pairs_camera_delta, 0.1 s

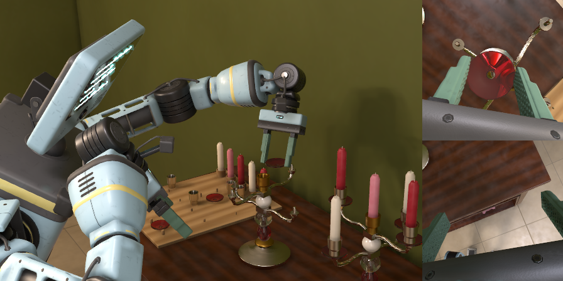R -68 142 1213, 57 67 48, 34 33 -88, 110. L 161 49 1602, -17 99 -3, -89 -14 44, 52. Base. Camera 928, -4 -93 -37

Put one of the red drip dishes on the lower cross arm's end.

R: position x=+0 y=+0 z=+0 | L: position x=+22 y=+41 z=-1 rotation rx=-0.2 ry=-4.2 rz=-1.6 grip=-6 | base forward=+0 left=+0 turn_left=+0.0
